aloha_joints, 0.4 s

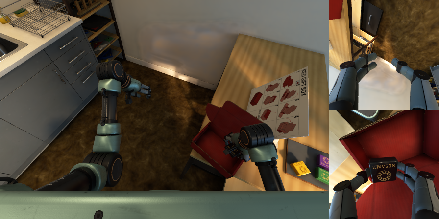R joints -19 17 126 8 -99 -19, 341 -315 936, 14 -13 -98, 88 46 6, 53, tips 0 -36 146, 12 34 147, -12 34 147. L joints 22 -9 95 11 -99 -88, 577 106 1030, 28 -34 -90, 11 94 -33, 33, tips 0 26 145, 12 -24 147, -12 -25 147. Torso joints 858. Base. Head 0 57. Camera 123 0 1606, 54 0 -84, 0 -100 0
[0.379, -0.160, 1.664, 0.194, -1.736, -1.537, 0.26, 0.000, 0.026, 0.145, 0.012, -0.024, 0.147, -0.012, -0.025, 0.147, -0.330, 0.302, 2.204, 0.143, -1.731, -0.328, 0.42, 0.000, -0.036, 0.146, 0.012, 0.034, 0.147, -0.012, 0.034, 0.147, 0.858, 0.000, 0.000, 0.000, 0.000, 0.999]

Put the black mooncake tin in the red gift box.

[0.376, -0.161, 1.669, 0.194, -1.738, -1.537, 0.27, 0.000, 0.026, 0.145, 0.012, -0.025, 0.147, -0.012, -0.024, 0.147, -0.096, 0.113, 1.964, 0.071, -1.682, -0.737, 0.31, 0.000, -0.024, 0.143, 0.012, 0.025, 0.145, -0.012, 0.025, 0.145, 0.858, 0.000, 0.000, 0.000, -0.001, 0.999]
